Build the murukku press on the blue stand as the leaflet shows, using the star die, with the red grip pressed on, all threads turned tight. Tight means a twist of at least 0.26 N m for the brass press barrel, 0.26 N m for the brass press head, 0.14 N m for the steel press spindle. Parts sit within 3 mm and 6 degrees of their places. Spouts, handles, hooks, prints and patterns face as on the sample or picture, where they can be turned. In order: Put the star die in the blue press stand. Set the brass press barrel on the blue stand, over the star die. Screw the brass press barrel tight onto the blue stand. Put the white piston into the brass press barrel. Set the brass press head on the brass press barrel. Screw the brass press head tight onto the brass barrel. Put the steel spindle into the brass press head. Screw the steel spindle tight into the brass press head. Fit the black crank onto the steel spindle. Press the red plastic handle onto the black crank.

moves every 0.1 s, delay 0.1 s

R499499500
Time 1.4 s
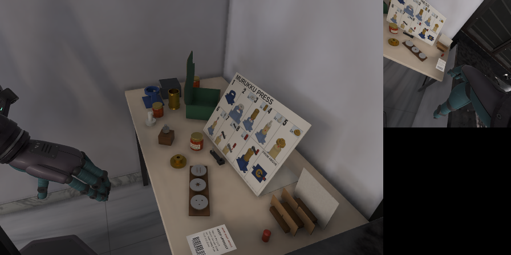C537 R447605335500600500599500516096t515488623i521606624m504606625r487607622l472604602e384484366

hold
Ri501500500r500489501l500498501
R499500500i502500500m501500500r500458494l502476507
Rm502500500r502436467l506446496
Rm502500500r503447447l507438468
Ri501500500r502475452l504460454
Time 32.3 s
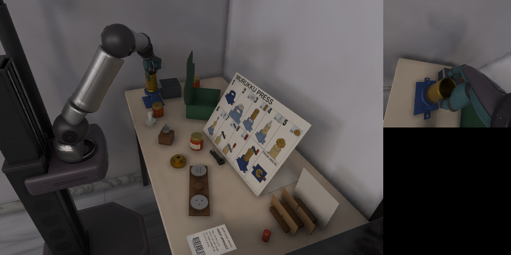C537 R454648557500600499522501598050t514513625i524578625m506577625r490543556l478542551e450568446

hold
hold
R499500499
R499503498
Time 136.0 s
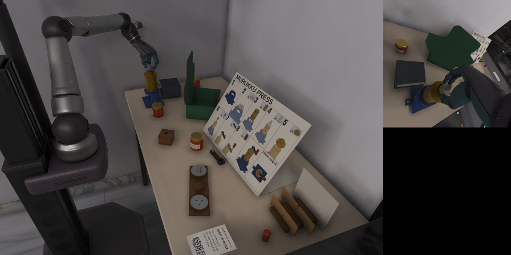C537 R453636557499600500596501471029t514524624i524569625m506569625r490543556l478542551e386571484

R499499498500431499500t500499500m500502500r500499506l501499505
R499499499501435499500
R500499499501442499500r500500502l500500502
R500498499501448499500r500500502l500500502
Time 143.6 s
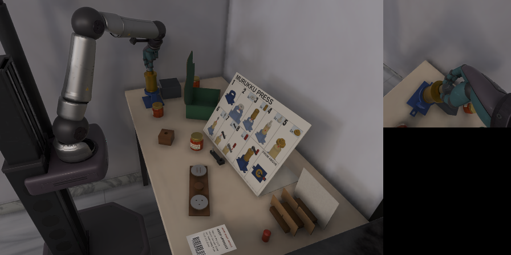C537 R453637557500600499466501594021t515528624i524564625m507564624r490540559l479540553e422559461

R499500499501552499500
R499500499500548499500r500501499l500501499
R499500499500546500500
R499500499500546500500
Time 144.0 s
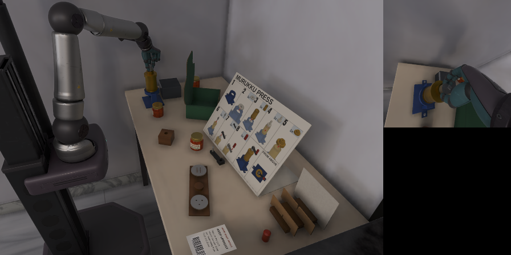C537 R453637557500600499530501595021t515529624i524564625m507564624r490541557l479540552e409556457

R499500499500548500500r499501499l500501499e463506519
R499500499500546499500
R499499499500540498500
R499499499500534498500
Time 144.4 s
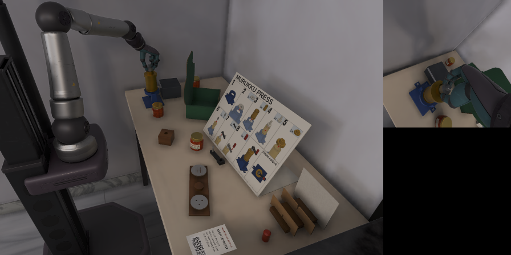C537 R453637557498600500576501565021t513529624i524564625m507565625r490542556l478542551e398557462

R500499499499530499500
R500500498499529500500
R500500498499529500500t510532487m498483493r500501500
R500500498500526500500
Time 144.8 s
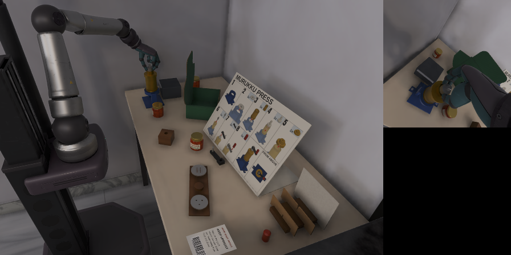C537 R453637558500600500595500532020t510529624i524564625m507566625r490542556l478542551e390561469

R500499498500520500500t512531488i497485495
R500499497500515500500
R499499498500494500500t517531488
R500499499500490500500
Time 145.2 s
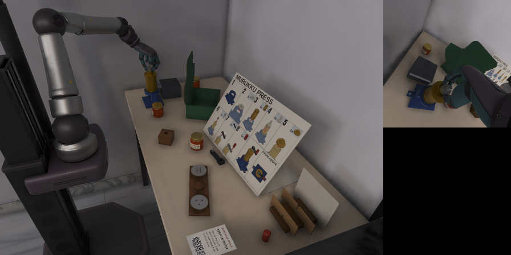C537 R453637558500600501600500507019t507530623i524563625m505565625r490543556l478542551e387564475

hold
hold
Rt516532487i497484494m501485493
Rt509517496i498492498m501492497
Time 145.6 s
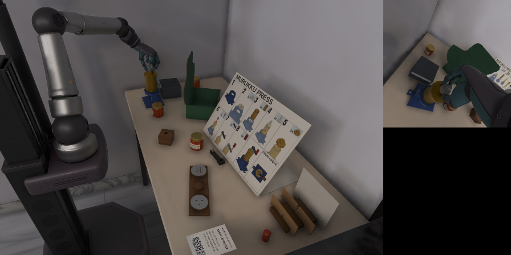C537 R453637557500600500599500516020t510529624i524564625m505564625r490543556l478542551e388563473

Rt499500500i500500501m499500500
R499499500t500498500i500502500m499502500
R499499500t500496500i500504500m499504500
Rt503491500i500510499m500509500r500499502l500499501
Rt505491500i500510500m501510500r500497503l501497503
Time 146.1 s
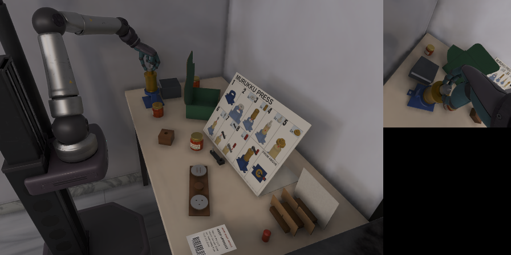C537 R453637558500600500599500516027t509525624i524567625m504568625r490543556l478542551e388563473

Rt504495500i500506500m502505500r500498506l500499504
Rt503499500r500499504l500499503
Rr500500503l501500506
Rr500500502
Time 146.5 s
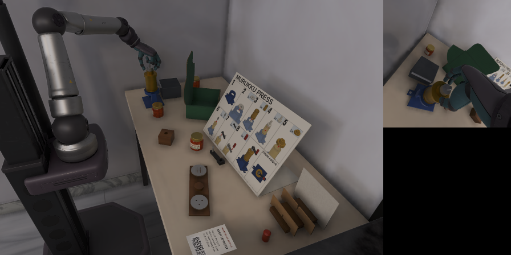C537 R453637558500600500599500516041t514519624i524575625m506575625r490540561l478540555e388563473

R500493499t501501500r500500502
R500483499r500500502
R504469497500499500500t501504500i500495500m500495500r500500503
R512458494500497500500
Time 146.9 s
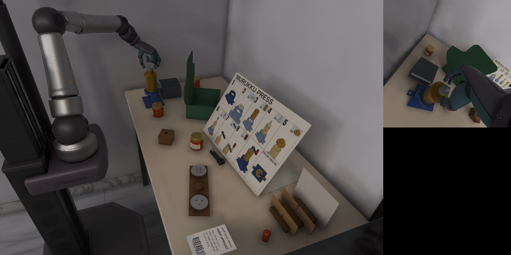C537 R453635558500600500599500515040t515519624i524574625m506574625r490540563l479539559e388563473

R523452489500495500500t500501500i500499500m500499500
R535452484500494500500t501508499i499497499m500497499r500501500
R543455478500492500500t500502500i500499500m500499500r500500501
R546458474500492500500t501510498i499494499m500494498r500500499l500500499
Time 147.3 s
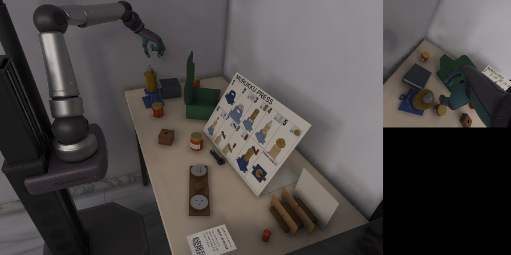C537 R462618554500600500598500521030t515525624i524570625m506570625r490540566l479540559e393560468

R547462470500492500500t501519495i499489498m499489497r500500497l500500497
R547465467500493500500t499498501i500501501m500501501r500500501l500499500
R547470463501493500500t499492502r500500501
R547475458501494499500i501507501r500500502l500500502
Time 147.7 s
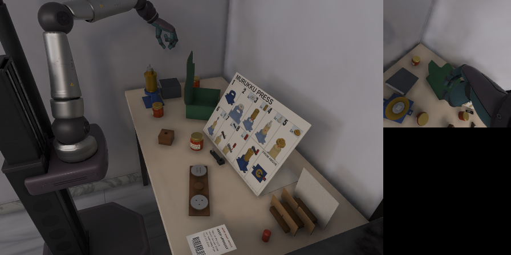C537 R479605544499600500595501531016t515534622i523565625m506565624r490540565l479539558e400557462

R546481454500495499500
R544488451500496499500
R541495448500496500500
R538503445
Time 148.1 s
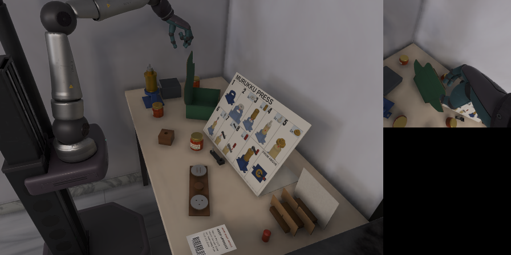C537 R495599529500600500593500537030t515524624i524569625m506569626r490540566l479539559e405555456

R535510443
R531517443
R528523444
R525528444
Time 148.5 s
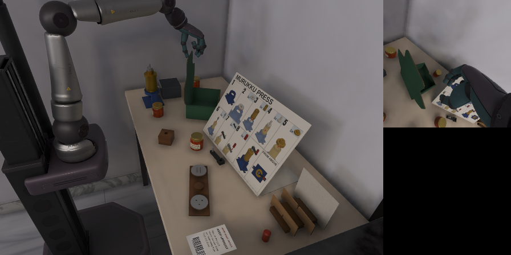C537 R506602512499600500592501538030t515524624i524569625m506569626r490540566l479539559e407554450

R522532445e502499492
R520535446e503499495
R518538448e505500497
R516540448e508500498
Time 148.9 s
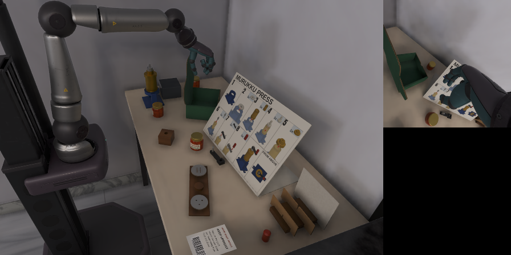C537 R515613493499600500592500538030t515524624i524569625m506569626r490540566l479539559e409553447

R515543449
R514544450
R514545452
R514546453
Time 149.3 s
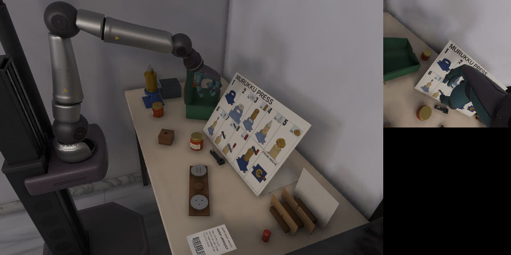C537 R521630473499600500592500538030t515524624i524569625m506569626r490540566l479539559e412554447

R514547454500499499500
R515548455
R515548456500498499500
R515549456500497500500
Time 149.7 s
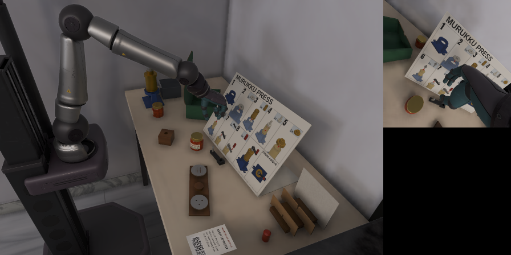C537 R526647457500600500592500539030t515524624i524569625m506569626r490540566l479539559e422556447

R515548459500496500500
R515546462500496500500e543517490
R514539469500496499500
R511531477500497499500
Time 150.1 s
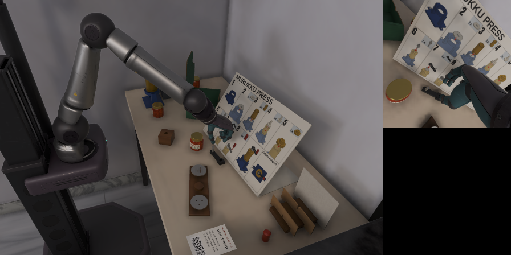C537 R532664443499600500590500543030t515524624i524569625m506569626r490540566l479539559e437560444

R507520486
hold
R500503498499499500500
R499500500
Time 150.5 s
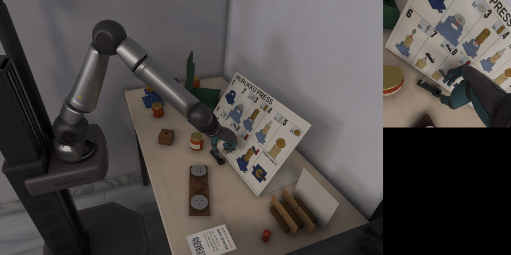C537 R535671439500600501590500545030t515524624i524569625m506569626r490540566l479539559e445564441

hold
hold
R499505499
R499510499
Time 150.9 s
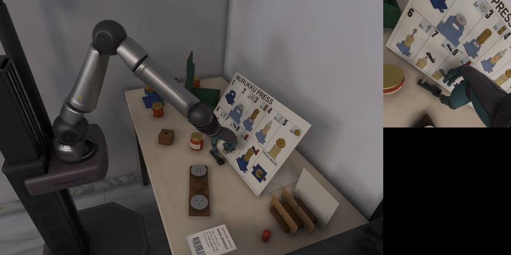C537 R535671439500600500589500545030t515524624i524569625m506569626r490540566l479539559e445564441

R499515499
R499516500
R499516499501500499500
R499516499
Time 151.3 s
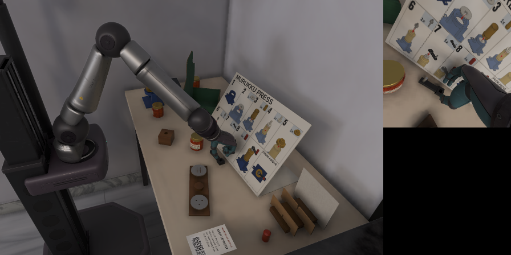C537 R535676439500600500589501545030t515524624i524569625m506569626r490540566l479539559e448566441

R499516499
R499514499
R499509500
hold
